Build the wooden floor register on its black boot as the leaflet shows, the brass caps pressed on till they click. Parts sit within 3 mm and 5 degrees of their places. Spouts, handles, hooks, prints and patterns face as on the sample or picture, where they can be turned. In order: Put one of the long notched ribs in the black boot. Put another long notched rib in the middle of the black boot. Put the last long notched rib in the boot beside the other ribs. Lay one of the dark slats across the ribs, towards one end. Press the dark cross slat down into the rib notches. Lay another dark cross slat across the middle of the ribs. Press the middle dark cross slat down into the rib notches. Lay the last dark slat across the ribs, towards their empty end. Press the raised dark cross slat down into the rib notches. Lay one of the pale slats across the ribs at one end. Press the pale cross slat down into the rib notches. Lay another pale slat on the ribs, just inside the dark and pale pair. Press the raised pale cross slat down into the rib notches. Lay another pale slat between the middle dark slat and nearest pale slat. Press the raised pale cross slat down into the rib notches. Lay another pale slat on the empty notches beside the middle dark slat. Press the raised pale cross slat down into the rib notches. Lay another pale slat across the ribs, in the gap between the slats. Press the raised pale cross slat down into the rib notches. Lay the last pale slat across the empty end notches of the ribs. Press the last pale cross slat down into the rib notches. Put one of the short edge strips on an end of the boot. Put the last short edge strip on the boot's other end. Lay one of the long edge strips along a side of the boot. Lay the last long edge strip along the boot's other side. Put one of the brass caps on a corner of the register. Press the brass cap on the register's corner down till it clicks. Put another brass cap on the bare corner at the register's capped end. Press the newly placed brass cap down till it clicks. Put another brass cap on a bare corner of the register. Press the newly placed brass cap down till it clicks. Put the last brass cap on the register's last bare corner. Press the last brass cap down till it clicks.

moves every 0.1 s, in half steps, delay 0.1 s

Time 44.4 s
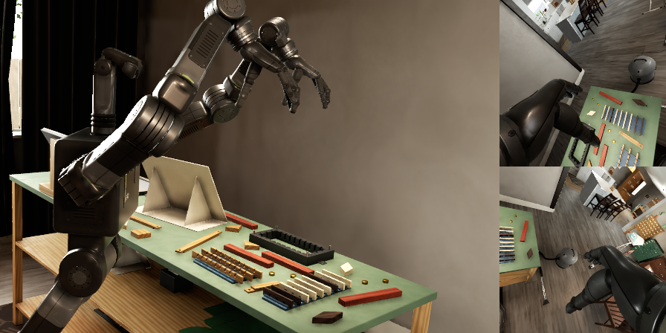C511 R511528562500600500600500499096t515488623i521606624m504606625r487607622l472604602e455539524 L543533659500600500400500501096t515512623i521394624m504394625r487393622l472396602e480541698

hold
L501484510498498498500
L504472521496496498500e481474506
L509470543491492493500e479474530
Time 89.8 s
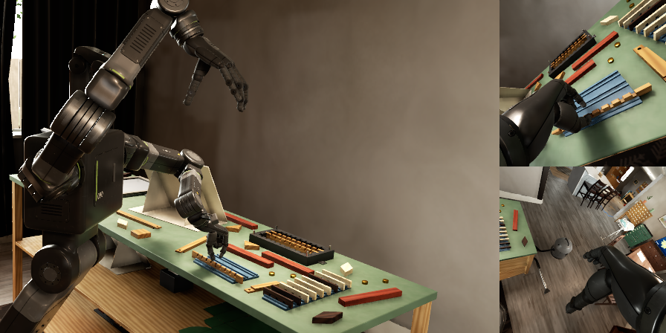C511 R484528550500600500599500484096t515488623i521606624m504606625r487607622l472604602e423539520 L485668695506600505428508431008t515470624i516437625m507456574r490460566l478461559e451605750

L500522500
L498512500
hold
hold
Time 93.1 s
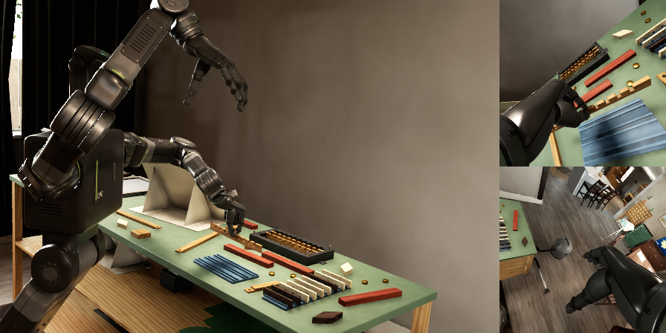C511 R484528550500600500599500484096t515488623i521606624m504606625r487607622l472604602e423539520 L503650712505600505429507430000t515461625i516445626m507456569r490460562l479460555e442592759

L576498579500498498500
L576498577e493486505
L576498579
L576498577
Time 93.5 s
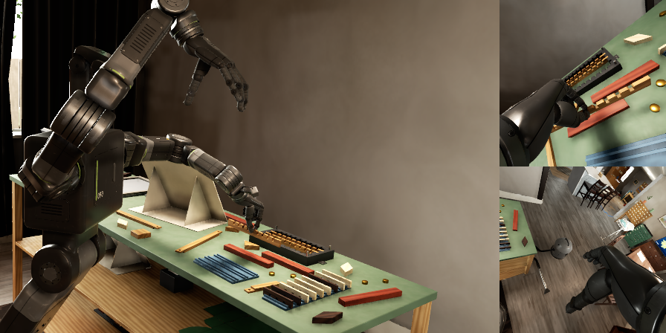C511 R484528550500600500599500484096t515488623i521606624m504606625r487607622l472604602e423539520 L518650728505600505430507429000t515461625i516445626m507456569r490460562l479460555e440590761

L576498577500498500500
L576498575
L578498577
L576502575502498498500t502495499r500499499
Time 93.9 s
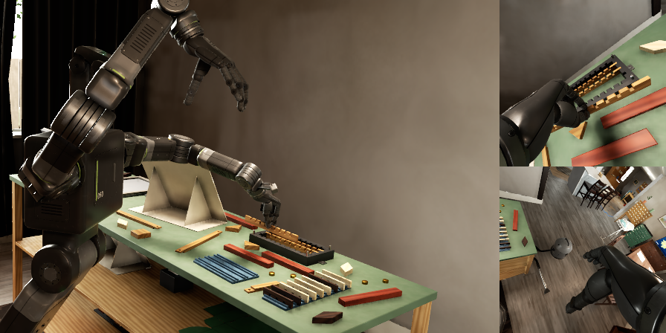C511 R484528550500600500599500484096t515488623i521606624m504606625r487607622l472604602e423539520 L532650743504600505430506429000t515461625i516445626m507456569r490460562l479460555e442590760

L571510570
L558526557
L534546534
L516550516e518514484
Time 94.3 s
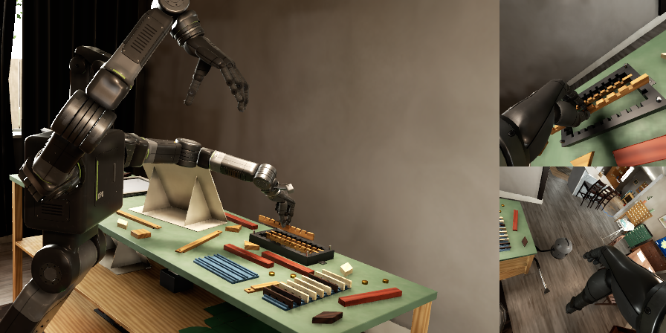C511 R484528550500600500599500484096t515488623i521606624m504606625r487607622l472604602e423539520 L546655757505600505431507428000t515461625i516445626m507456569r490459561l479460555e450593754

L504540502
L500520498
L496512496
hold
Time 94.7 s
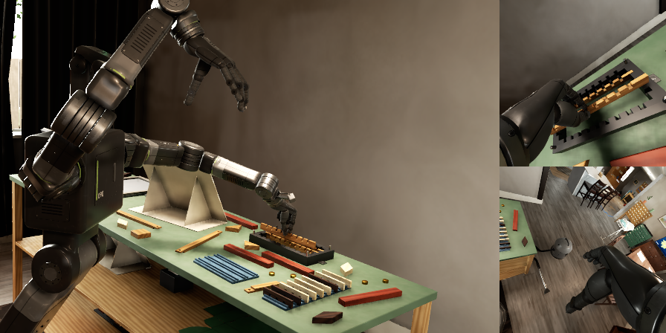C511 R484528550500600500599500484096t515488623i521606624m504606625r487607622l472604602e423539520 L547661758505600505431507428000t515461625i516445626m507456569r490459561l479460555e452595752

L498500498
hold
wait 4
L496496498
hold
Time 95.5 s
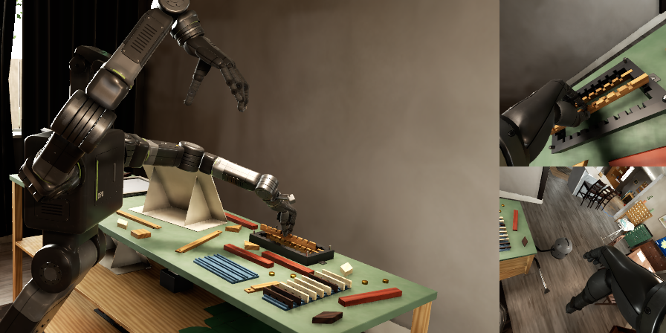C511 R484528550500600500599500484096t515488623i521606624m504606625r487607622l472604602e423539520 L547662757505600505431507428000t515461625i516445626m507456569r490459561l479460555e452595752

L496496498
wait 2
L496496500
L496496500502502502500t500495498
L494496499504502502500
